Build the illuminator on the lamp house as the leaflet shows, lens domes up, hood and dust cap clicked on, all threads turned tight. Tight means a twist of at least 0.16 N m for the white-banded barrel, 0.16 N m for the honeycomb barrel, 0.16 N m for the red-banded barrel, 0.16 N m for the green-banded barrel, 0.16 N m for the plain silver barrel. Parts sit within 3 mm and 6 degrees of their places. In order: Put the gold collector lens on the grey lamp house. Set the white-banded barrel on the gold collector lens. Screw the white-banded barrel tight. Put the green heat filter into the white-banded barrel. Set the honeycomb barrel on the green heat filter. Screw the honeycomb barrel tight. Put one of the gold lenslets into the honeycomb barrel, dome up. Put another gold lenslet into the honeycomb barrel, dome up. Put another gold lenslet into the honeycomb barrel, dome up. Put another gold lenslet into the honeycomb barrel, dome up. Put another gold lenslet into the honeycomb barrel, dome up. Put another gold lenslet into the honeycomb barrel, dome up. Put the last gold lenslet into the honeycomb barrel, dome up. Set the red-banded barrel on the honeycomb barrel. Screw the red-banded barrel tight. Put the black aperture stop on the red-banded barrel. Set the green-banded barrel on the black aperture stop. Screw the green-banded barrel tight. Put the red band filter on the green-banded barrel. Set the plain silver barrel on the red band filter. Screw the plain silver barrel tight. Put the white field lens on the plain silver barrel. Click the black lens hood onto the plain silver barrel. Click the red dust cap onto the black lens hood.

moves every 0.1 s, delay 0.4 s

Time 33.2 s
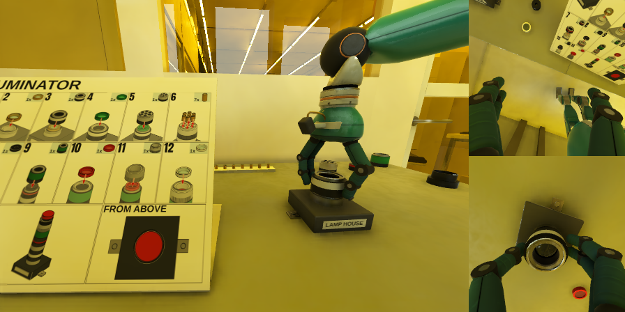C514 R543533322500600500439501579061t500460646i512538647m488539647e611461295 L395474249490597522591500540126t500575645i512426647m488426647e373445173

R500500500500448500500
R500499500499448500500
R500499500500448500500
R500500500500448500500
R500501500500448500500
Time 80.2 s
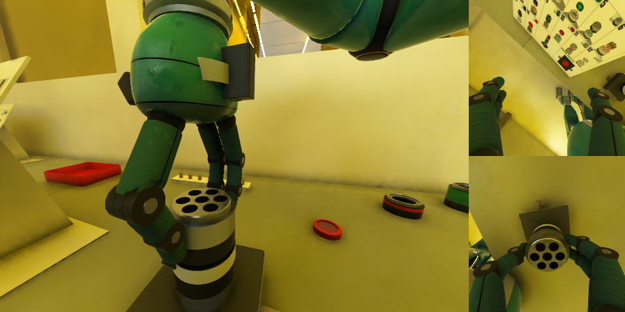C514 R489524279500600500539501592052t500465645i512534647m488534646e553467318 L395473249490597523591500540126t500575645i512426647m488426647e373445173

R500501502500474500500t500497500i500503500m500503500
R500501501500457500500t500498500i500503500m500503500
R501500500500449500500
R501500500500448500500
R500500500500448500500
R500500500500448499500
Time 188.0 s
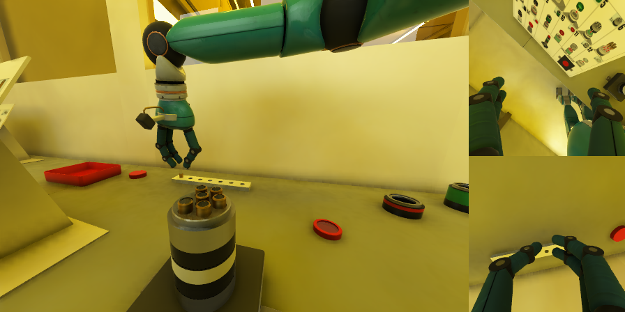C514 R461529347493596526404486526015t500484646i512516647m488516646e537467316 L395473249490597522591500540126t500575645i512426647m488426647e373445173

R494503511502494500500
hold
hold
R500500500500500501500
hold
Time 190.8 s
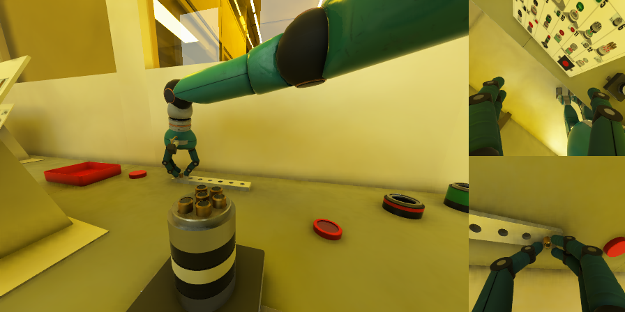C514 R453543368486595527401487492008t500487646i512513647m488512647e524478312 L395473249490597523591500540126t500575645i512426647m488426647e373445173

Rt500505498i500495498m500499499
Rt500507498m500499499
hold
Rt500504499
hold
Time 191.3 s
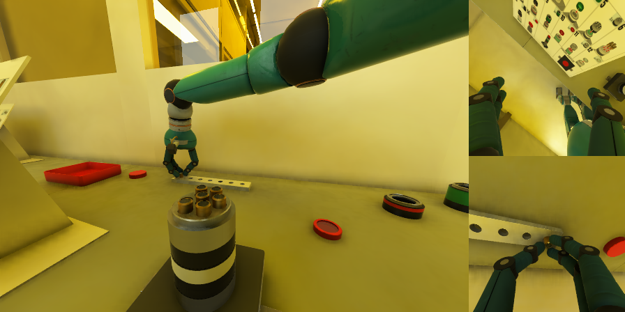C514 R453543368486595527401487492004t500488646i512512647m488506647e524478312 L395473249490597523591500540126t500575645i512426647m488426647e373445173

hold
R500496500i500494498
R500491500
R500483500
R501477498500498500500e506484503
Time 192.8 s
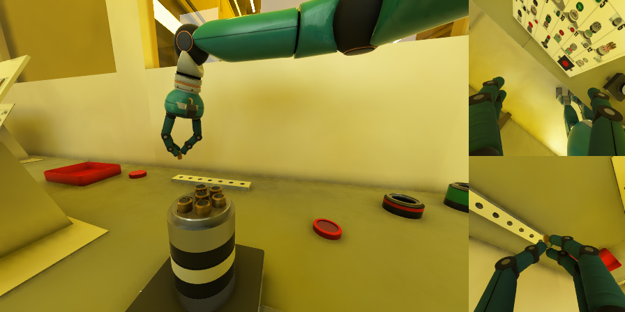C514 R462518345473595516420487441001t500491646i512512647m488505646e552463318 L395473249490597523591500540126t500575645i512426647m488426647e373445173

R517486450499471499500
R517489450499471500500
R517492450499471500500
R516495450499471500500e507498498
R515500449499471500500e503499499
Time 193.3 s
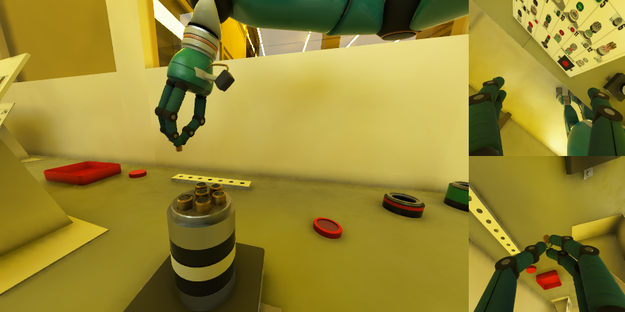C514 R472508318469595500462488408001t500491646i512512647m488505646e565459317 L395473249490597523591500540126t500575645i512426647m488426647e373445174

R514503450499472499500e498502501
R510508462499478499500e495507502
R504510477499485500500e494507502
R501508489499493500500
R500503497499498500500
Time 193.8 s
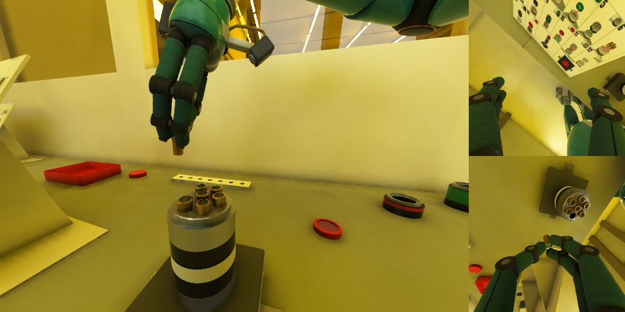C514 R481506290473595484515488402001t500491646i512512647m488505646e568459316 L395473249490597523591500540126t500575645i512426647m488426647e373445174

R500499500
hold
hold
hold
hold
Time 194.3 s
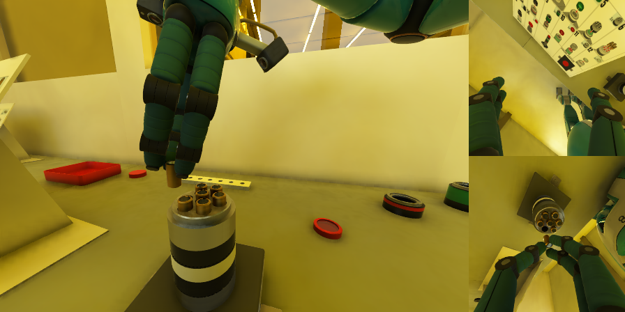C514 R483509280477595479533487407001t500491646i512512647m488505646e567461317 L395473249490597523591500540126t500575645i512426647m488426647e373445173

R500501500
R501503501499500499500
R502505501498500498500
R502505501
R502505501499500499500
R503505502498500498500
R503505502
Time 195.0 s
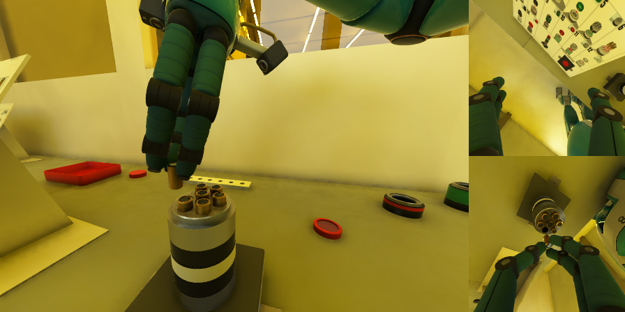C514 R484511281478595477533485407001t500491646i512512647m488505646e567462317 L395473249490597523591500540126t500575645i512426647m488426647e373445173

R501504501499500499500
R500503500
R500502500
R500502500
R500503500
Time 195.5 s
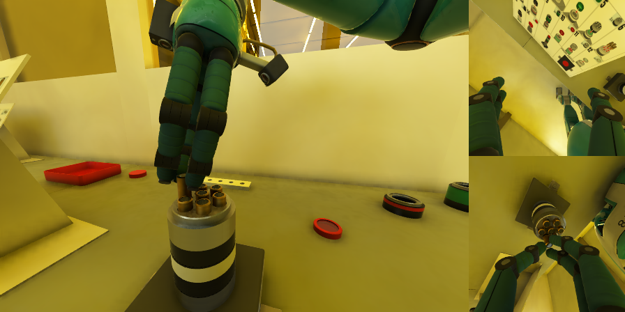C514 R485513282481595475533482407001t500491646i512512647m488505646e567463317 L395473249490597523591500540126t500575645i512426647m488426647e373445173

R500500500
hold
hold
hold
hold
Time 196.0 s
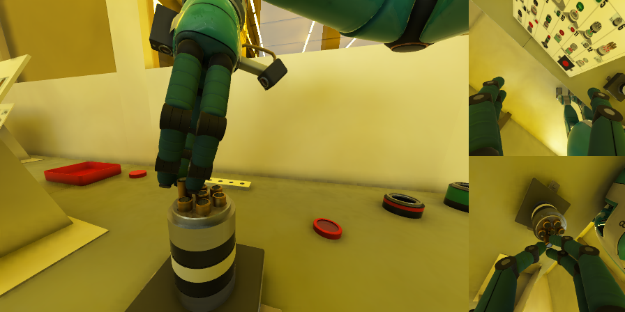C514 R485514282481595474532481407001t500491646i512511647m488505646e567464317 L395473249490597523591500540126t500575645i512426647m488426647e373445174

hold
R500501500
hold
R500502500
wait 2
Rt500503499
R500501500t500501499i500497499
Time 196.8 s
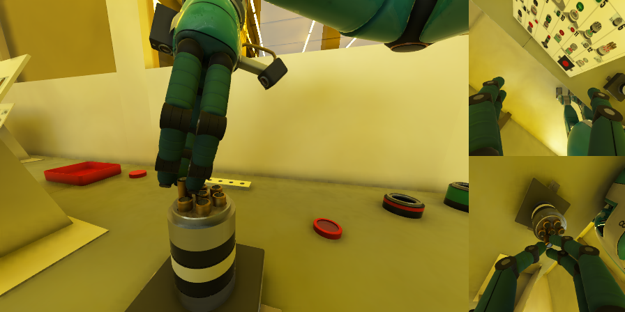C514 R485514281481595475532482407001t500491646i512511647m488505646e567464317 L395473249490597523591500540126t500575645i512426647m488426647e373445174

Rt500499500i500501500
Rt500498500i500502500m500502500
R500500500t500497500i500503500m500504500
Rt500496500i500504500m500505500
Ri500504500
Ri500502500m500504500
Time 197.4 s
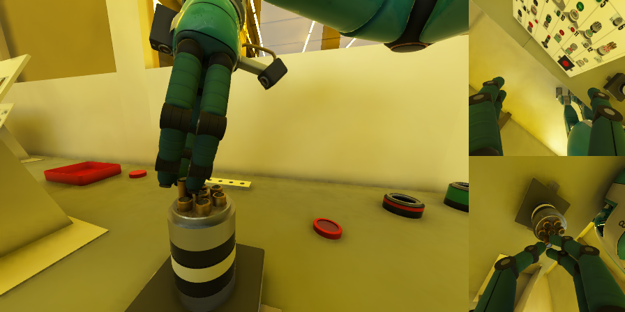C514 R485514282481595474532481407002t500490646i512512647m488505646e567464317 L395473249490597523591500540126t500575645i512426647m488426647e373445174

Ri500499500m500504501
Rt500496500i500502500m500507501
R501497501t500488500i500510500m500514501
R502493502t500480500i500519500m500521501
R503487503t500475500i500525500m500526500
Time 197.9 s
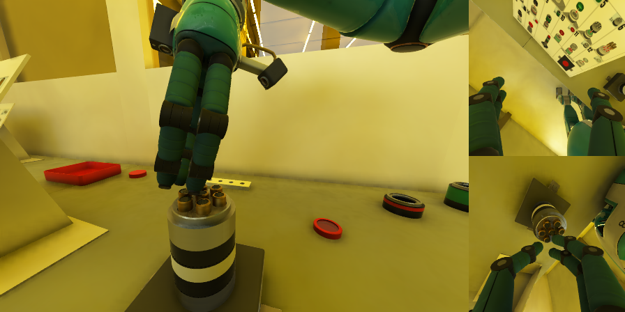C514 R485514281481595475533482407011t500485646i512516647m488510646e567464317 L395473249490597523591500540126t500575645i512426647m488426647e373445173

R506483506t500480500i500520500m500521500
R522487513501502498500t500488499
R539495519502505496500
R548502520502506496500e548494484
R550508520502506496500e548495480
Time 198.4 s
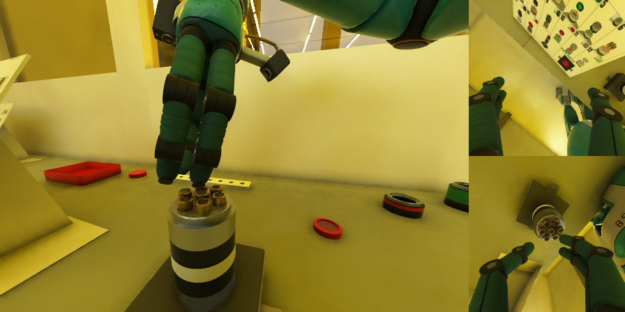C514 R486509283481595475532482407055t500463646i512535647m488535647e569461316 L395473249490597523591500540126t500575645i512426647m488426647e373445173

R549510520502506496500i500501500e547494476
R548511520503506496500
R548511520503506496500
R549513519503506495500
R549512519503506495500
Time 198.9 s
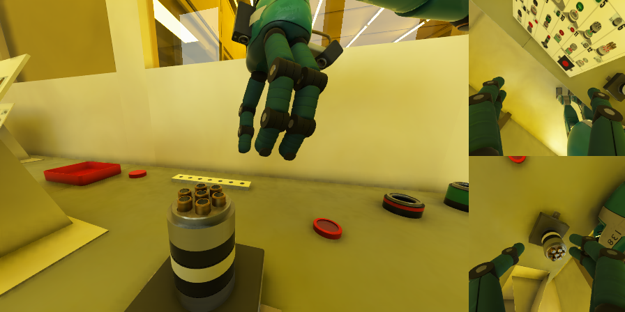C514 R508509293485597480522483404071t500455645i512543647m488544647e594458307 L395473249490597523591500540126t500575645i512426647m488426647e373445174

R548512519503506496500
R547513519503506496500
R548513519503506496500
R548513520503507496500
R548513519504507497500
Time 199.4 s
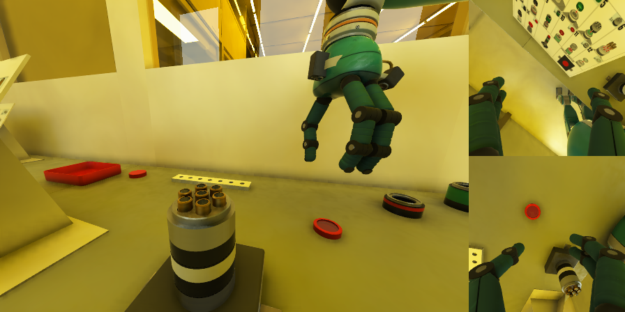C514 R536516304490599487510488401071t500455645i512544647m488544647e614455289 L395473249490597523591500540126t500575645i512426647m488426647e373445173

R548514519504506497500
R548514519503506496500
R548513519503506496500
R546513518504506497500
R536510513503505498500
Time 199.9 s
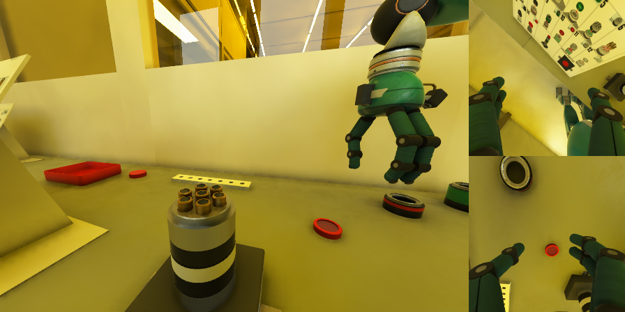C514 R562523315495600494497493400071t500455645i512544647m488544647e623449273 L395473249490597523591500540126t500575645i512426647m488426647e373445173

R523506509502503498500e503501495
R511503505
hold
hold
hold
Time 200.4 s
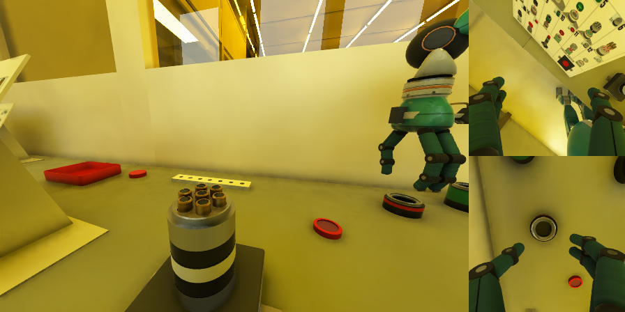C514 R584530324499600499487498401071t500455645i512544647m488544647e625446267 L395473249490597523591500540126t500575645i512426647m488426647e373445173

hold
R499508499
R499516498
R499519498
R499519499501501500500
R499519500
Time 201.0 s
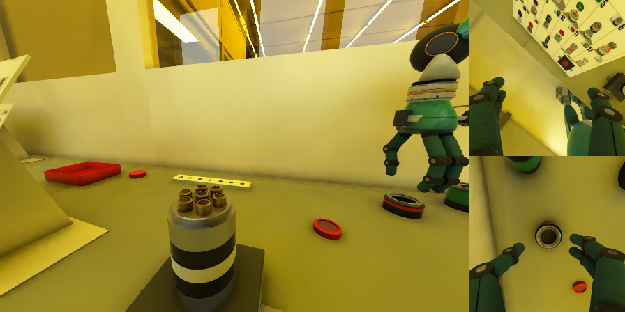C514 R587531325500600500486500401071t500455645i512544647m488544647e625446267 L395473249490597523591500540126t500575645i512426647m488426647e373445173

R500518500
R500515500
R500511500
R500506500
R500504500
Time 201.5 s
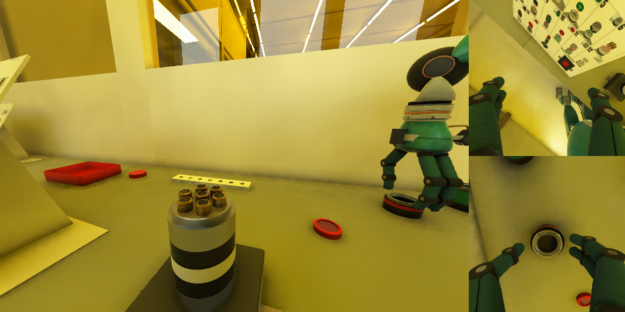C514 R587541325500600500485500401071t500455645i512544647m488544647e625449271 L395473249490597523591500540126t500575645i512426647m488426647e373445173

R500503500
hold
hold
Rt500504501i500496500m500496500
Rt500512500i500488500m500488500
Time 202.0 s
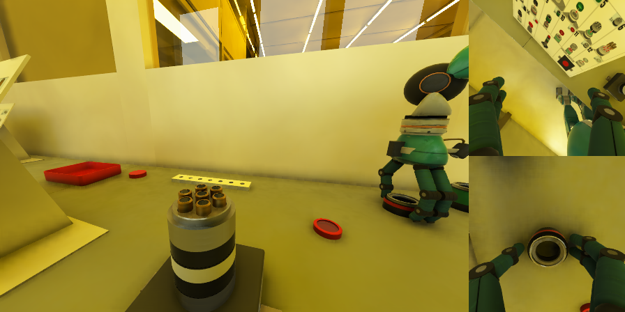C514 R587546325500600500485500401071t500455645i512544647m488544647e624450272 L395473249490597523591500540126t500575645i512426647m488426647e373445173

R500499500t500512500
Rt500506500i500494500m500493500
Rt500504499i500497499m500497499
Rt500510498i500494499m500494499
Rt500516496i500489498m500489498
hold
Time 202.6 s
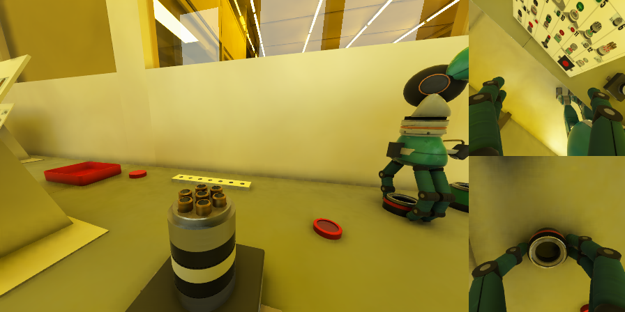C514 R587546324500600500485500401054t500464646i512535647m488536647e624450272 L395473249490597523591500540126t500575645i512426647m488426647e373445173

Rt500516497i500487498m500486498
hold
hold
hold
R500491500500499500500
R498479499500497500500
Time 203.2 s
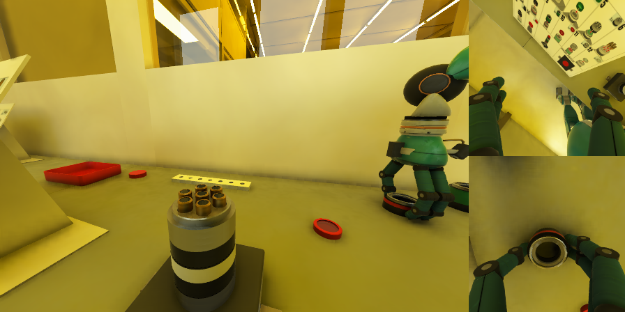C514 R587546325500600500485500401052t500466645i512535647m488536647e624450272 L395473249490597523591500540126t500575645i512426647m488426647e373445173

R493464496500491500500
R487453493500485500500
R480451489500483500500
R474455486499483500500
R470458484499483500500
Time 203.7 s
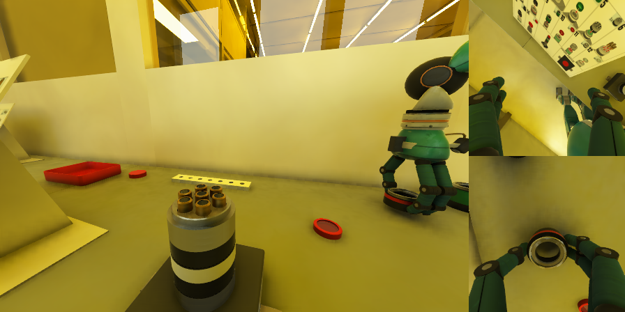C514 R586540324500600500489500401052t500465645i512534647m488535647e625447268 L395473249490597523591500540126t500575645i512426647m488426647e373445173

R466461482499483501500
R463465480499483501500
R462468479500483500500
R459471478500483500500
R457474478499484500500
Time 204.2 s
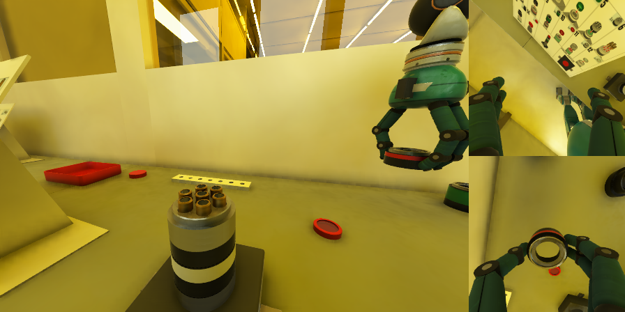C514 R575516318500600501518501402052t500465645i512534647m488535647e625445265 L395473249490597523591500540126t500575645i512426647m488426647e373445173

R456478477499483500500
R455481476499483501500e472507543
R454484475499483501500e464503544
R453487474499483500500e456501545
R452492474499483500500
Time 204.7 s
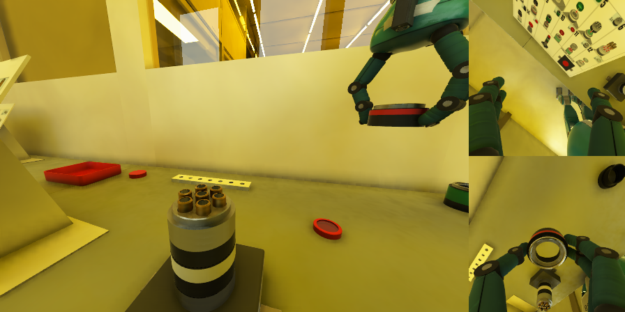C514 R551498304500600501551500414052t500465645i512534647m488535647e618449281 L395473249490597522591500540126t500575645i512426647m488426647e373445173

R452495474500483500500
R452498474500484501500
R452503473499484501500
R453508473499483500500e437499519
R453512474500483500500e437500513
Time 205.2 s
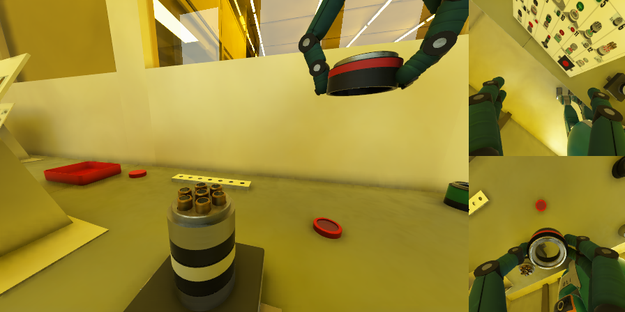C514 R525490290500600500577500436052t500465645i512534647m488535647e592449305 L395473249490597522591500540126t500575645i512426647m488426647e373445174

R455517475500483501500e440506508
R459522477499483501500e446511504
R471521484500487501500
R484517491500492501500
R494509497
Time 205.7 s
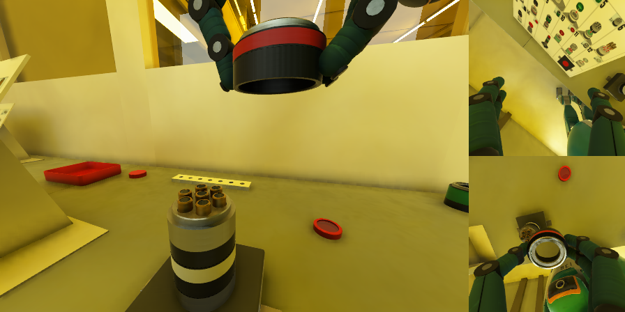C514 R499495275501600500593499464052t500465645i512534647m488535647e556451315 L395473249490597522591500540126t500575645i512426647m488426647e373445173

R499503500
hold
hold
hold
R502504510
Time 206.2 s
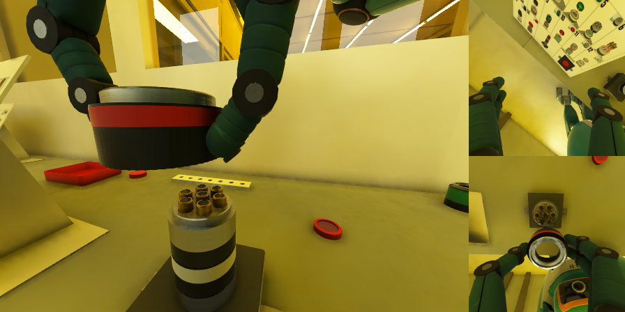C514 R487503269500600500598500480052t500465645i512534647m488535647e545455316 L395473249490597522591500540126t500575645i512426647m488426647e373445173

R503508519500499500500
R504512522
R503514519
R502518513
R501521507
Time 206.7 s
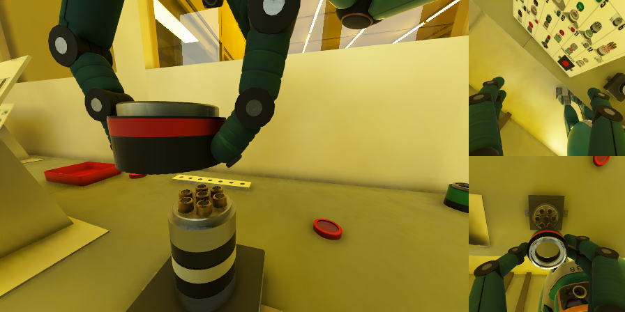C514 R488505273500600500598500480052t500465645i512534647m488535647e548457316 L395473249490597523591500540126t500575645i512426647m488426647e373445173

R501517503
R500511501
R500507500
R500505499
hold
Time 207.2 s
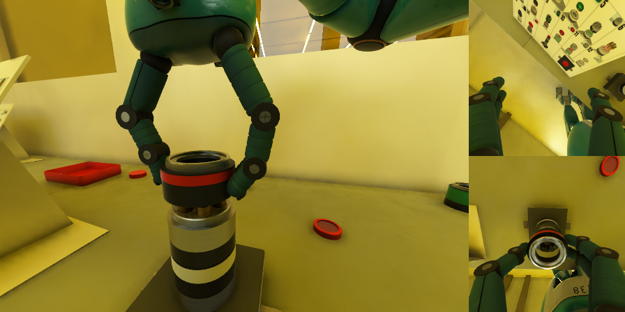C514 R489515280500600499598500481052t500465645i512534647m488535647e553464318 L395473249490597523591500540126t500575645i512426647m488426647e373445173

hold
R500501500500523500500t500517496i500487497m500486497
R500500500500546500500t500518496i500486497e500492499
R499500499500554500500m500485497
R499500499500554500500
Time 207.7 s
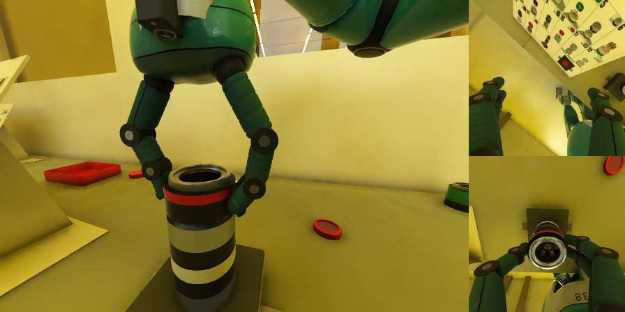C514 R489517280500600500598500481052t500465645i512534647m488535647e553465318 L395473249490597523591500540126t500575645i512426647m488426647e373445173

R499500499500553500500
R499500499500554500500e501491499
R499500500500554501500
R498500500500554501500
R498500500500554500500
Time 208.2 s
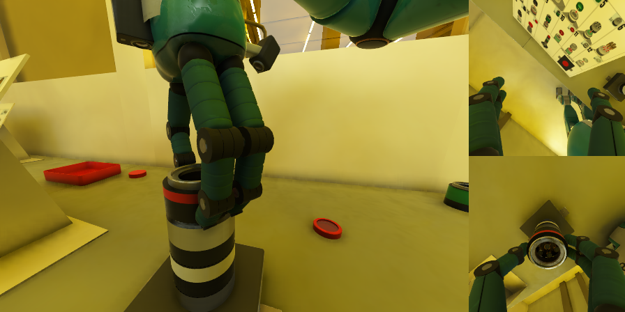C514 R489516280500600500541500409052t500465645i512534647m488535647e553462318 L395473249490597523591500540126t500575645i512426647m488426647e373445173

R498500500500554500500e500490498
R498500500501554500500
R498500500501554500500
R498500501500554501500
R498500501500554501500e501491498
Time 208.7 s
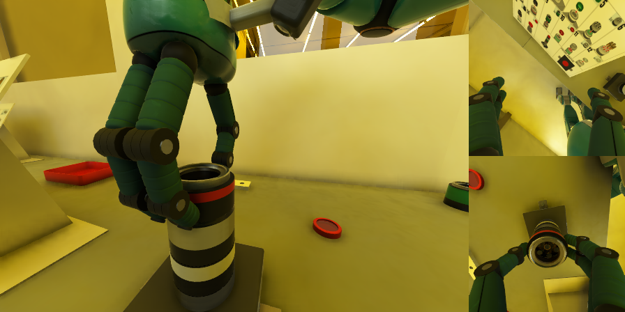C514 R489516280500600500443500418052t500465645i512534646m488535647e554457317 L395473249490597523591500540126t500575645i512426647m488426647e373445174

R498500501500554500500
R498500502500554500500
R499500502501554501500
R499500502501554501500e502489497
R499500502500554500500
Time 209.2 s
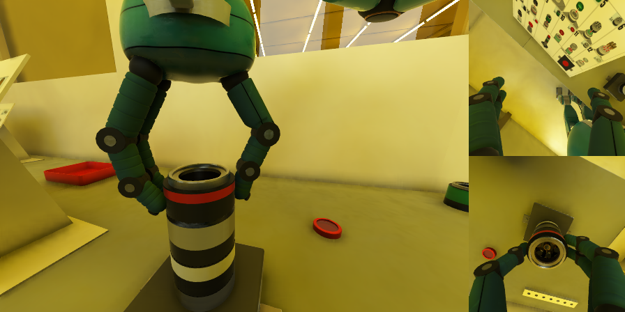C514 R489516279500600500400500507052t500465645i512533646m488534647e554452316 L395473249490597523591500540126t500575645i512426647m488426647e373445174

R499500502500554500500
R499500502501554500500
R500499502501554500500e500489496
R500499501501554500500
R500500501501550501500
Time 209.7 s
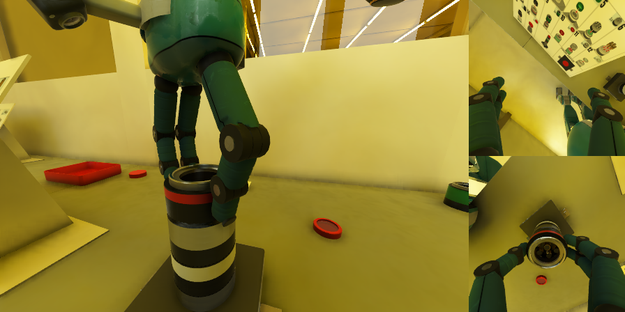C514 R489517279500600499454501589052t500465646i512533646m488534646e554448315 L395473249490597523591500540126t500575645i512426647m488426647e373445174

R500500501501531501500
R500499501500511500500
hold
hold
Rt500515497i500491499m500490499
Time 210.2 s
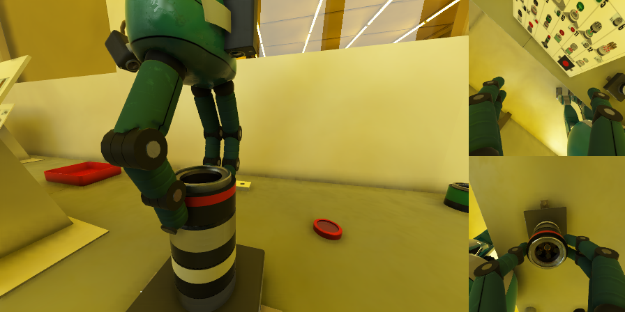C514 R489517279499600500539500592052t500465646i512533646m488534647e554444313 L395473249490597523591500540126t500575645i512426647m488426647e373445173

R500500501501499500500t500505499i500497499m500497499
R500500501501496500500t500499500i500501500m500501500
R500500502500491500500t500498500i500502500m500502500
R500501502500474500500t500497500i500503500m500503500e501502501
R501501501500457499500t500498500i500504500m500503500
R501500500500450499500t500499500i500503500
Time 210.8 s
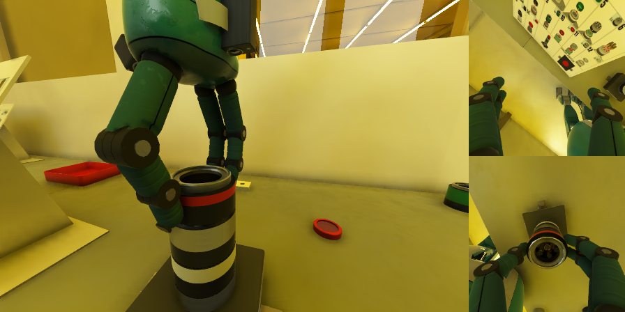C514 R489517280500600500540500592053t500464645i512534646m488535647e554444313 L395473249490597523591500540126t500575645i512426647m488426647e373445173

R500500500500449500500
R500500500500449500500m500501500
R500500500500448500500e500507502
R500500500499448500500
R500500500499448500500
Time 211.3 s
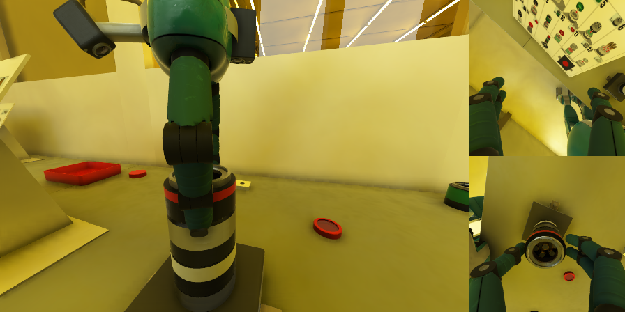C514 R489517280500600500465500594061t500459646i512537646m488538647e554448314 L395473249490597523591500540126t500575645i512426647m488426647e373445174

R500501500500449500500i500501500e499505501
R500500500500449500500
R500500500500449500500
R500500500500449500500
R500500500500448500500
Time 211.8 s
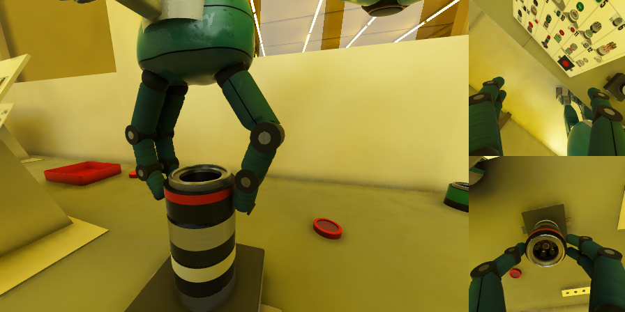C514 R489517280500600500403500522062t500459646i512538646m488538647e554452316 L395473249490597523591500540126t500575645i512426647m488426647e373445173

R500500500500449499500t500501500
R499500500500449500500e498505501
R500500500500449500500
R500500500500449500500
R500500499500448500500
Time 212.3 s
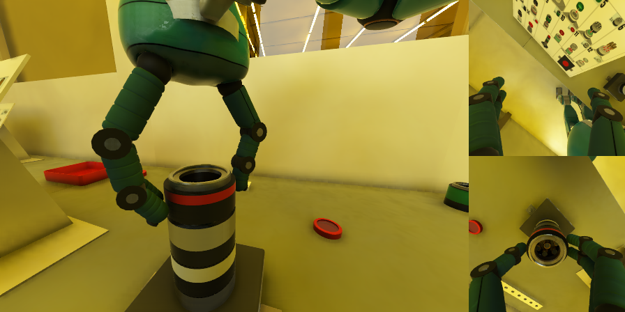C514 R489517280500600500427500431062t500460646i512538646m488538647e554457317 L395473249490597523591500540126t500575645i512426647m488426647e373445173

R500500500500448500500
R500500500500449500500e499504500
R500500500500449500500
R500500500500448500500
R500501500500448500500
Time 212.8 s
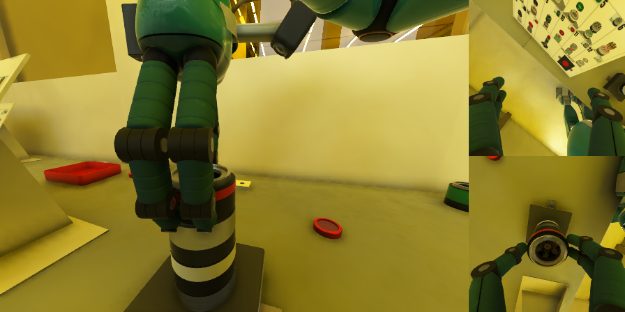C514 R489516280500600500517500402061t500460646i512538646m488538647e554461318 L395473249490597523591500540126t500575645i512426647m488426647e373445174

R500500500500449500500
R500500500500449500500e498504500
R500500500500452500500
R500500500500470500500
hold
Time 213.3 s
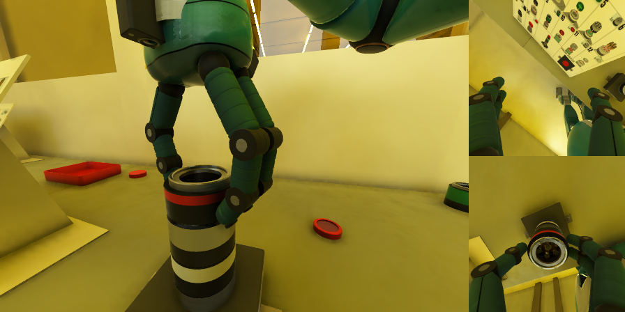C514 R489517280500600500592500460061t500460646i512538646m488538647e553465318 L395473249490597522591500540126t500575645i512426647m488426647e373445173

hold
R500500500500500500500
hold
Rt500504500i500496500m500496500
Rt500505500i500495500m500495500
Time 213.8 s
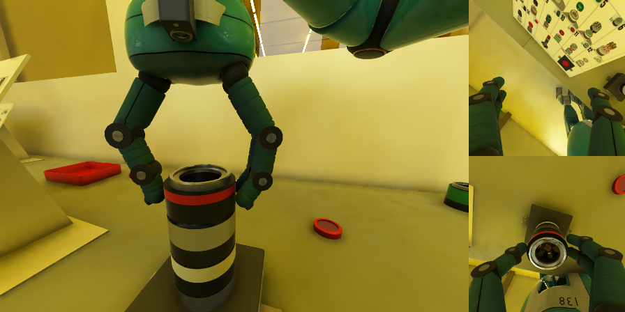C514 R489517280500600500600500505061t500460646i512538646m488538647e553466318 L395473249490597523591500540126t500575645i512426647m488426647e373445173

Rt500505500m500495500
R500500500500501500500t500505500i500495500m500500499
R500500500500502500500t500503499i500498500m500498500
R500500500500504500500t500510498i500493499m500492499
R500500500500509500500t500516496i500488498m500486498
R500500500500525500500t500518495i500486497m500485497
R500500500500542500500t500519495i500486497m500485497
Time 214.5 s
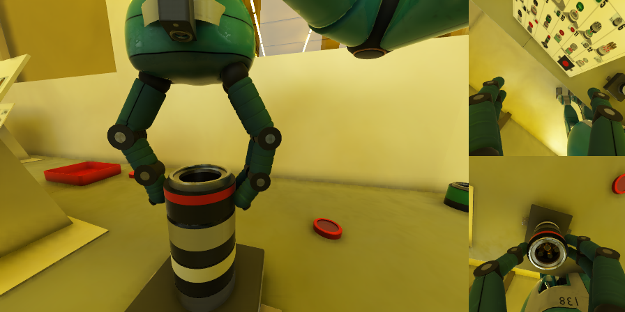C514 R489517280500600500600500504055t500464646i512535647m488537646e553466318 L395473249490597523591500540126t500575645i512426647m488426647e373445173

R500500500500550500500t500518496m500485497
R499499500500551500500e501490499
R499499500501551500500
R499499500501551500500
R499499500500552500500
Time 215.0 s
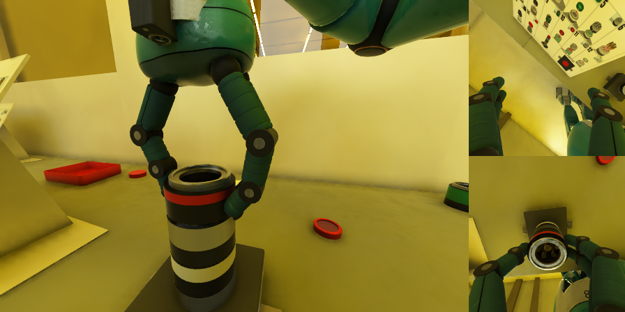C514 R489517280500600500586500449052t500466645i512534646m488535646e553464318 L395473249490597523591500540126t500575645i512426647m488426647e373445173

R498499500500552501500
R498499500501551501500e501490498
R498499501501551500500
R498499501500552500500
R497499501501551501500
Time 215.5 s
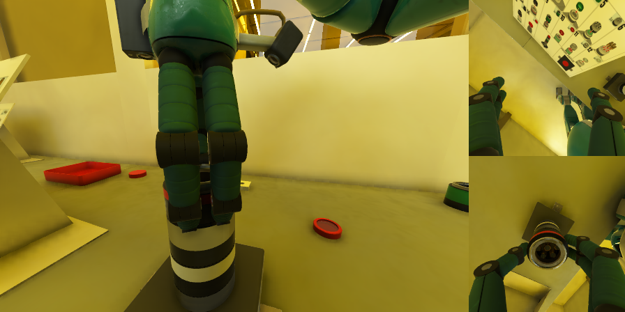C514 R489517280500600499505499400052t500466645i512534646m488535646e553460317 L395473249490597523591500540126t500575645i512426647m488426647e373445174

R497499502501551501500e500490498
R498499502501552500500
R498499503501552500500
R498499503501552500500
R498499503501552501500e501490498
